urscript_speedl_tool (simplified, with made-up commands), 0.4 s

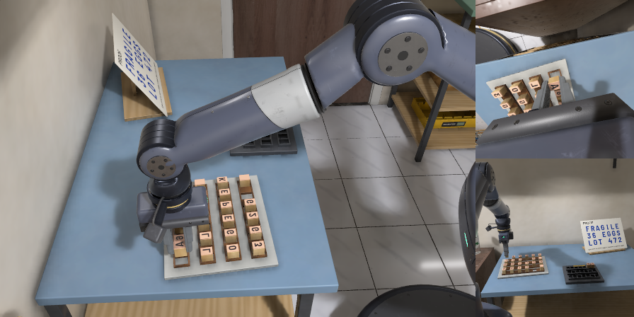R -111 638 484, 1 100 0, -99 1 -14, 21. Camera 698, -1 67 75, 100 1 0

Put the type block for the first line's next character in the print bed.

speedl(in_tool([-0.135, -0.063, -0.037, 0.00, 0.00, 0.02]), a=5)
rq_move(229)
